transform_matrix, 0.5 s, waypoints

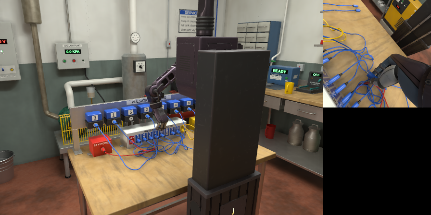R 364 7 961, 39 0 -92, -88 -29 -37, 8, tips 14 26 105, 18 48 107, 3 47 106, -11 41 102, -23 41 91. Base. Camera -651 574 1414, 83 -47 -28, -49 -87 0
matrix: 0.266 -0.883 0.387 0.364 -0.957 -0.289 0.000 0.007 0.112 -0.371 -0.922 0.961; gripper: 0.008; thumb: 0.014 0.026 0.105; index: 0.018 0.048 0.107; middle: 0.003 0.047 0.106; ring: -0.011 0.041 0.102; little: -0.023 0.041 0.091
base: 0.000 0.000 0.000

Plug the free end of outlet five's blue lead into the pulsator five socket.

matrix: 0.845 -0.451 0.287 0.384 -0.522 -0.811 0.263 0.064 0.115 -0.372 -0.921 0.981; gripper: 0.000; thumb: 0.015 0.048 0.098; index: 0.017 0.033 0.102; middle: 0.004 0.043 0.103; ring: -0.011 0.038 0.102; little: -0.023 0.042 0.091
